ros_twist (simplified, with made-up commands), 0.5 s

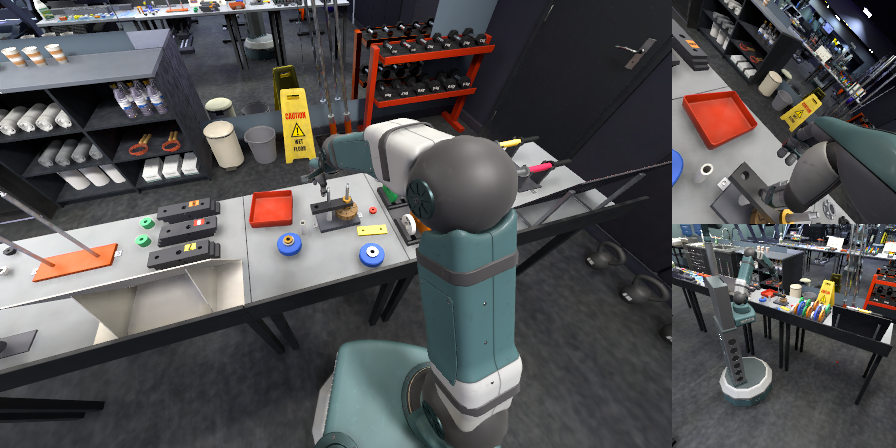R 562 348 993, 0 0 -100, 84 55 0, 43, tips 15 18 124, 22 76 125, 4 76 125. Base. Head 11 53. Camera 13 187 1543, 60 12 -79, 19 -98 0

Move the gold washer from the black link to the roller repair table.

twist: {linear: {x: 0.100, y: -0.139, z: -0.054}, angular: {x: 0.01, y: -0.01, z: -0.29}}
gripper: {position: 0.043}
thumb: {thumb_x: 0.000, thumb_y: 0.000, thumb_z: 0.000}
index: {index_x: 0.000, index_y: 0.000, index_z: 0.000}
middle: {middle_x: 0.000, middle_y: 0.000, middle_z: 0.000}
cmd_vel: {linear: {x: 0.000, y: 0.000}, angular: {z: 0.000}}
head: {pan: 0.00, tilt: 0.00}
